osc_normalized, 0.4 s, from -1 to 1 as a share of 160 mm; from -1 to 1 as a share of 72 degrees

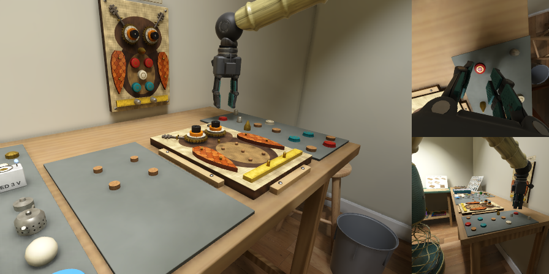R 836 -385 850, 0 0 -100, -51 -86 0, 39. Camera 288 202 1008, 69 -64 -34, -67 -74 3

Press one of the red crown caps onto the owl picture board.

[0.001, 0.000, -0.013, 0.000, 0.000, 0.011, 0.31]
